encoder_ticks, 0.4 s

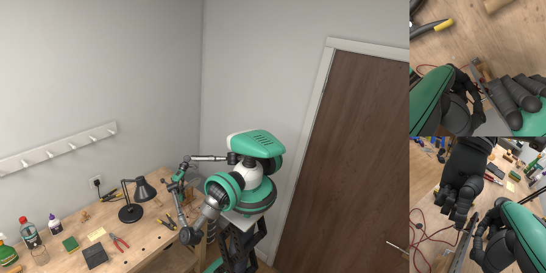R joints 57 8 -65 60 90 -67 -49, 459 106 146, -18 9 -98, 1 100 9, 0, tips 17 38 105, 19 51 107, 7 44 66, -10 40 59, -21 40 53. L joints 7 31 -18 111 55 -82 126, 421 99 149, 19 -91 -36, -4 -38 93, 0, tips 17 -38 106, 19 -51 108, 6 -45 63, -10 -43 56, -22 -42 51. Torso joints 455. Base. Camera -566 968 1406, 58 -62 -52, -72 -70 3
2695,2134,1308,2734,3072,1289,1486,0,17,38,105,19,51,107,7,44,66,-10,40,59,-21,40,53,2129,2403,1844,3314,2675,1115,3480,0,17,-38,106,19,-51,108,6,-45,63,-10,-43,56,-22,-42,51,455,0,0,2048

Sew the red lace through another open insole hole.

2695,2133,1309,2734,3072,1289,1486,0,20,53,96,23,37,97,7,45,63,-10,41,57,-21,41,52,2128,2403,1845,3315,2674,1115,3480,8,17,-31,106,17,-63,107,6,-44,74,-10,-40,65,-21,-39,59,455,0,0,2048
